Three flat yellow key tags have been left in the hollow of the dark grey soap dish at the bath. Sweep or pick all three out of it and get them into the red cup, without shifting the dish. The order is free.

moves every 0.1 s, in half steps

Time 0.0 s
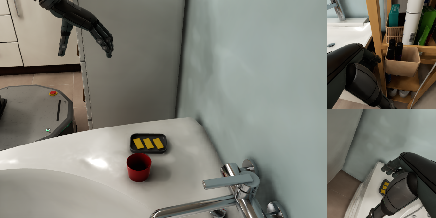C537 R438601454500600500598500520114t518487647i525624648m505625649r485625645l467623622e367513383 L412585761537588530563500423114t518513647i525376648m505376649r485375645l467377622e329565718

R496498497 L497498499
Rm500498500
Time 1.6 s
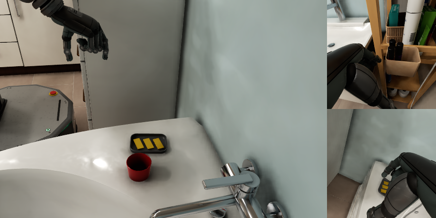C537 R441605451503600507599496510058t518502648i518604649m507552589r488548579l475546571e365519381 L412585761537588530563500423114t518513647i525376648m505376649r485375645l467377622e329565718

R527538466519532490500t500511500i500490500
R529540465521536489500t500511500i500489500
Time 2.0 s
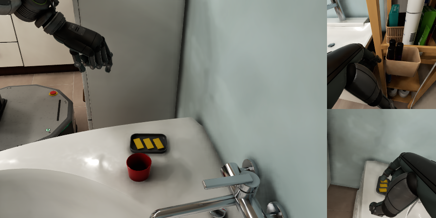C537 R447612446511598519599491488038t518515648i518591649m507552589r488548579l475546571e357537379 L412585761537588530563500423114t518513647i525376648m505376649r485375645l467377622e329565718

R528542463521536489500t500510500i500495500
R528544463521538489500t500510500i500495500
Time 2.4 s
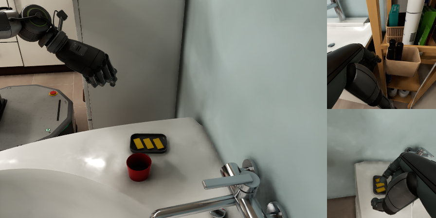C537 R453620439523593527592487464028t518523648i518585649m507552589r488548579l475546571e350555381 L412585761537588530563500423114t518513647i525376648m505376649r485375645l467377622e329565718

R531546464520538487500t500501500i500498500m500501500r500501500l500501500
R528548463519538490500t500505500i500499500
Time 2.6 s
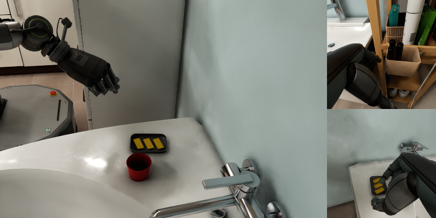C537 R456624436530590530587487452025t518525648i518583649m507552588r488548578l474547570e347565384 L412585761537588530563500423114t518513647i525376648m505376649r485375645l467377622e329565718

R528550463519538490500t500504500m500500501r500500501l500500501
R531552464519538488500t500504499i500495499r500500499l501500500
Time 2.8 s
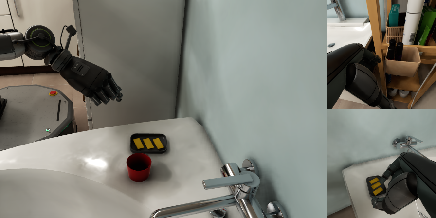C537 R459629433536588532581488442022t518527648i518583649m507552588r488548579l474547571e345573387 L412585761537588530563500423114t518513647i525376648m505376649r485375645l467377622e329565718

R531554464519538488500t500508498i500490498m500500497r500500497l501500497
R532556465517538489500t499500500i500499500m500500501r500499500l500499500
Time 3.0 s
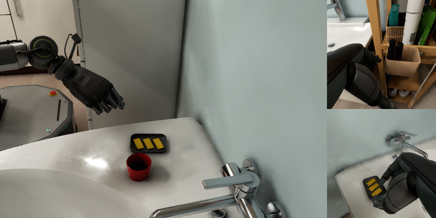C537 R462632431541585532575489435017t518530647i519579648m507552587r488548578l475547570e343582391 L412585761537588530563500423114t518513647i525376648m505376649r485375645l467377622e329565718

R532558467517538489500i499504501m500500501r500500501
R533562469518540491500t500497501l500500502
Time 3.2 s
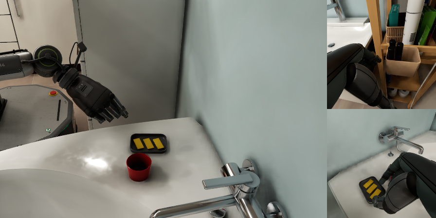C537 R465637428548582532566490426018t518529647i518580649m507552588r488547578l474546570e343590396 L412585761537588530563500423114t518513647i525376648m505376649r485375645l467377622e329565718

R533566472518540491500
R534566478516540492500i500501500
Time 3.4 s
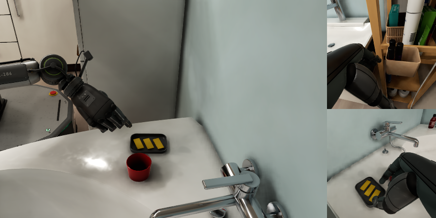C537 R470645424555578530554494416021t518529648i518582649m507552588r488548579l475547571e344598402 L412585761537588530563500423114t518513647i525376648m505376649r485375645l467377622e329565718

R531562486514536493500
R528556492512530494500
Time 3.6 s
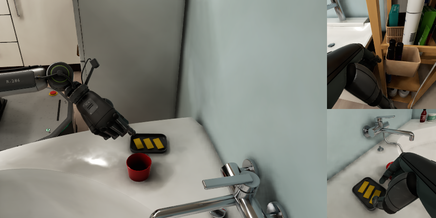C537 R473650423560575527544497410021t518529648i518583649m507552588r488548579l475547571e345606408 L412585761537588530563500423114t518513647i525376648m505376649r485375645l467377622e329565718

R521544496509522495500
R513530500507516496500
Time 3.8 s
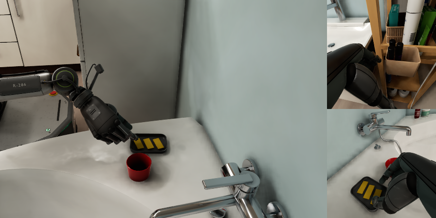C537 R475654423563574525539499408021t518529648i518583649m507552588r488548579l475547571e347610413 L412585761537588530563500423114t518513647i525376648m505376649r485375645l467377622e329565718

R507516501
hold
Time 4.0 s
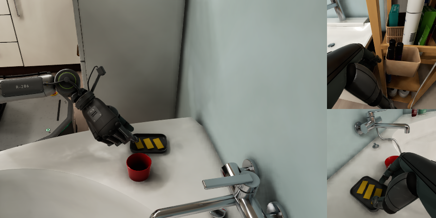C537 R475656423564573525536500407021t518529648i518583649m507552588r488548579l475547571e348612415 L412585761537588530563500423114t518513647i525376648m505376649r485375645l467377622e329565718

hold
hold
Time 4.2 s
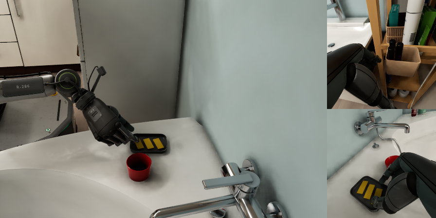C537 R476656423564573525536500407021t518529648i518583649m507552588r488548579l475547571e348613415 L412585761537588530563500423114t518513647i525376648m505376649r485375645l467377622e329565718

hold
hold
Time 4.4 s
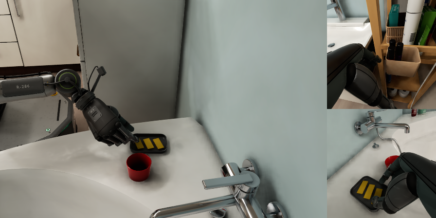C537 R476656423564573525536500407021t518529648i518583649m507552588r488548579l475547571e348613415 L412585761537588530563500423114t518513647i525376648m505376649r485375645l467377622e329565718

hold
R496498497
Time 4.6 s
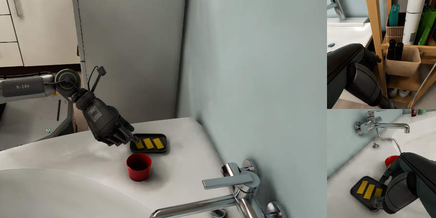C537 R476656423564573524536500407021t518529648i518583649m507552588r488548579l475547571e348613415 L412585761537588530563500423114t518513647i525376648m505376649r485375645l467377622e329565718

hold
hold
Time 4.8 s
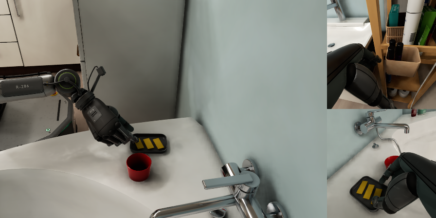C537 R475656423564573524536500407021t518529648i518583649m507552588r488548579l475547571e348613415 L412585761537588530563500423114t518513647i525376648m505376649r485375645l467377622e329565718

R500498500
hold
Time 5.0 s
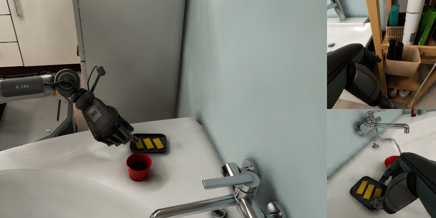C537 R475656423564573524536500407021t518529648i518583649m507552588r488548579l475547571e348612415 L412585761537588530563500423114t518513647i525376648m505376649r485375645l467377622e329565718

hold
R505510502
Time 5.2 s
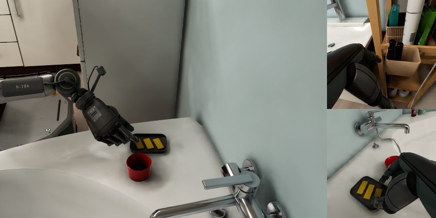C537 R475656423564573524536500407021t518529648i518583649m507552588r488548579l475547571e348613415 L412585761537588530563500423114t518513647i525376648m505376649r485375645l467377622e329565718

R515528503500498500500
R521538505
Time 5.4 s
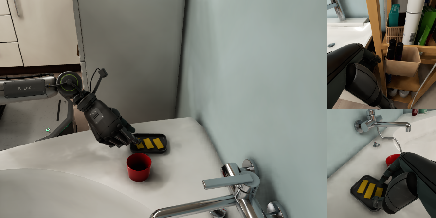C537 R477657423564573525536500407021t518529648i518583649m507552588r488548579l475547571e349614417 L411585761537588530563500423114t518513647i525376648m505376649r485375645l467377622e329565718

R518536504
R510528502
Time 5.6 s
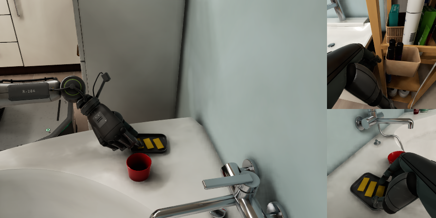C537 R479662424563573525537500407021t518529648i518583649m507552588r488548579l475547571e350616419 L412585761537588530563500423114t518513647i525376648m505376649r485375645l467377622e329565718

R504520500
R499514498
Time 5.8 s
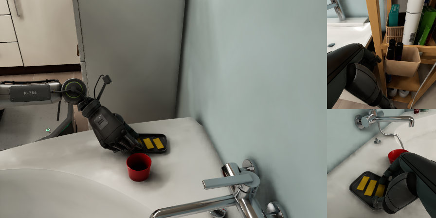C537 R479663424563573525537500407021t518529648i518583649m507552588r488548579l475547571e351617420 L412585761537588530563500423114t518513647i525376648m505376649r485375645l467377622e329565718

hold
hold
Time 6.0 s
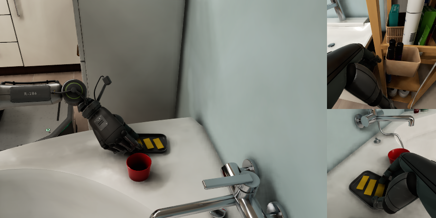C537 R479664424563573525537500407021t518529648i518583649m507552588r488548579l475547571e351617421 L412585761537588530563500423114t518513647i525376648m505376649r485375645l467377622e329565718

Ri500499500
Rt500503500i500496500
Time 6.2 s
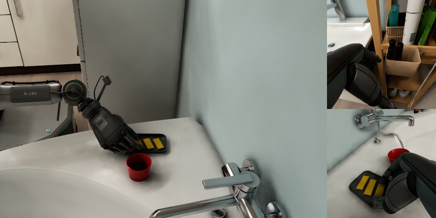C537 R479664424563573525537500407020t518529648i518582649m507552588r488548579l475547571e351617421 L412585761537588530563500423114t518513647i525376648m505376649r485375645l467377622e329565718

Rt500504500i500495500
R500500500i500494500
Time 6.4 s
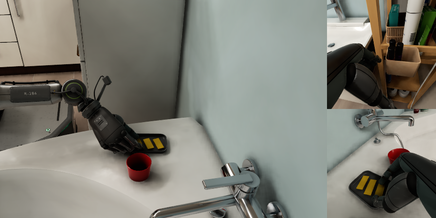C537 R479664424563573525537500407016t519531648i518579650m507552588r488548579l475547571e351617421 L412585761537588530563500423114t518513647i525376648m505376649r485375645l467377622e329565718

Rt499504500i500494500
Rt499500500i499498499
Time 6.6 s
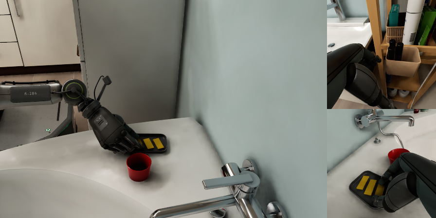C537 R479664424563573525537500407016t518531648i518578650m507552588r488548579l475547571e351617421 L412585761537588530563500423114t518513647i525376648m505376649r485375645l467377622e329565718

Rt500505499i501493498m500500499r500500499l500500499
Rt500511497i501489496m500500496r500500496l501500497
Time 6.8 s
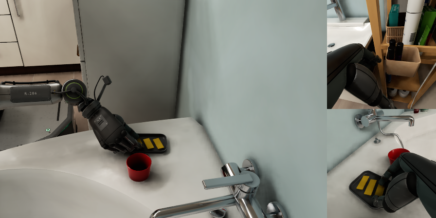C537 R479664424563573525537500407016t518530648i518578649m507552588r488548578l474547571e351617421 L412585761537588530563500423114t518513647i525376648m505376649r485375645l467377622e329565718

Rt501514496i502486496
Rm500500496r500500496l501501497
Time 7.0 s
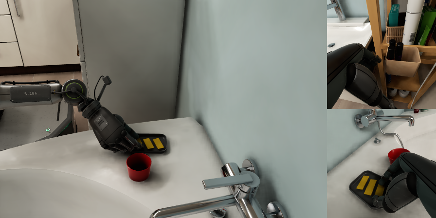C537 R479664424563573525537500407016t519530648i518578649m507552585r488548575l475547568e351617421 L412585761537588530563500423114t518513647i525376648m505376649r485375645l467377622e329565718

R499500498t500512497i501488497m500500496r500500497l501501497
Rt500508498i501492498m500500496r500500497
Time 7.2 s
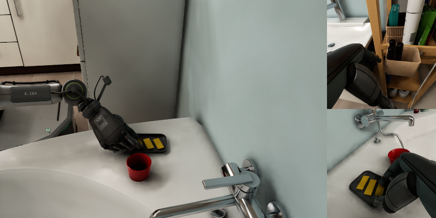C537 R479664424563573525537500407016t518530648i518578649m508552582r488548573l475548566e351617421 L412585761537588530563500423114t518513647i525376648m505376649r485375645l467377622e329565718

Rt500506499i501494499m500500496r500500497l500500497
Rm500500496r500501497l500500497
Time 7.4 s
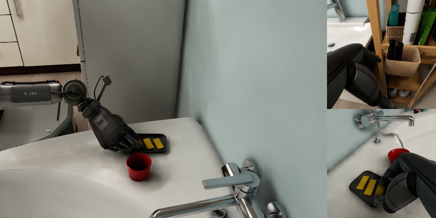C537 R479664424563573525537500407017t518530648i518578649m508552580r489548572l475548565e351617421 L412585761537588530563500423114t518513647i525376648m505376649r485375645l467377622e329565718

hold
R499494498m500501498r499501498l500501498
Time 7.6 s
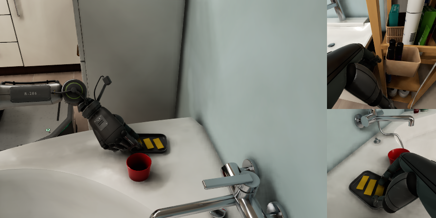C537 R479664424563573525537500407017t519530648i519577650m508552578r489549570l475548563e351617421 L412585761537588530563500423114t518513647i525376648m505376649r485375645l467377622e329565718

R499486498r499502499l500501499
R500470491502498495500
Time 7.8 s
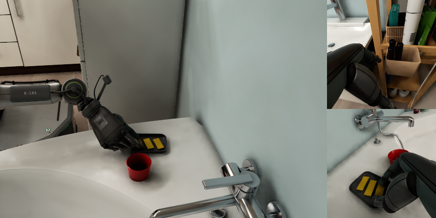C537 R479663424563573525537500407017t518530648i519578650m508553577r488550569l474549562e351617421 L412585761537588530563500423114t518513647i525376648m505376649r485375645l467377622e329565718

R498452479502494487500
R497442452501492481500
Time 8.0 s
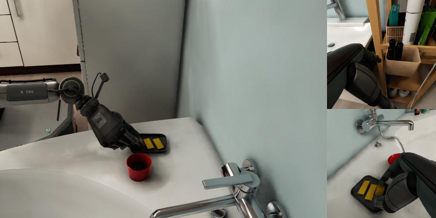C537 R479658421566570527539499408017t518530648i519578650m508553577r488550569l474549562e350615418 L412585761537588530563500423114t518513647i525376648m505376649r485375645l467377622e329565718

R499440421502492478500
R500452396503496480500
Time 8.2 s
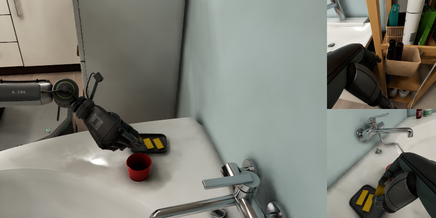C537 R479653414570566529541497409017t518530648i519578650m508553577r488550569l474549562e348609411 L412585761537588530563500423114t518513647i525376648m505376649r485375645l467377622e329565718

R500468383507500483500
R500486387509504486500
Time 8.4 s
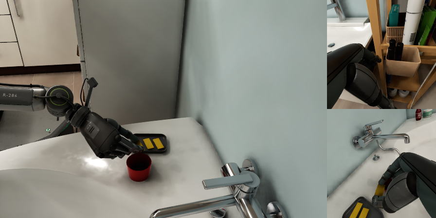C537 R480650404573562530540497409017t518530648i519578650m508553577r488550569l474549562e347602405 L411585761537588530563500423114t518513647i525376648m505376649r485375645l467377622e329565718

R501500402511506490500t500507499i500493498
R500506430510508493500t500508499i500492498m500500499r500500499
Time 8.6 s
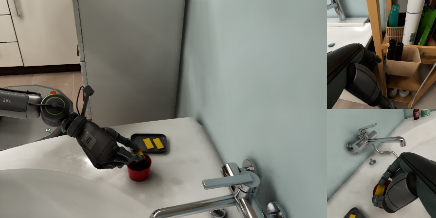C537 R480650395575558531539499408017t518530648i518577649m508553577r488550569l474549562e347598401 L412584761537588530563500423114t518513647i525376648m505376649r485375645l467377622e329565718

R498506462505506497500t500507499i500493498
Ri501494498
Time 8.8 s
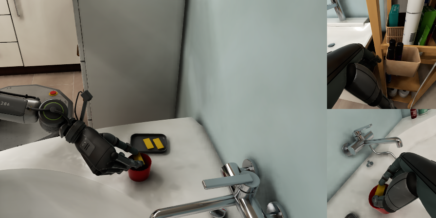C537 R480651392576557531537500407017t518530648i518577649m508553576r488550569l474549562e348597401 L412584761537588530563500423114t518513647i525376648m505376649r485375645l467377622e329565718

Rm500500501
hold
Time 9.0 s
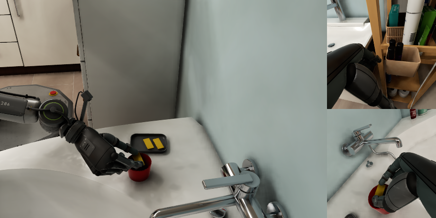C537 R480651392576557530537500407017t518530648i518578649m508553577r488550569l474549562e348597401 L412585761537588530563500423114t518513647i525376648m505376649r485375645l467377622e329565718

hold
hold
